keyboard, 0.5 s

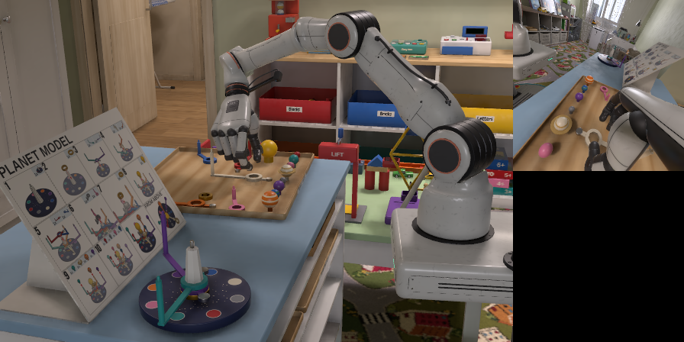R -20 548 1599, 24 97 -8, -29 -1 -96, 31, tips 23 30 158, 23 103 159, 9 62 105, -14 57 93, -30 55 84. Base. Camera 590, -1 33 94, 100 2 0

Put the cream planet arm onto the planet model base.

> a2 f31 s1
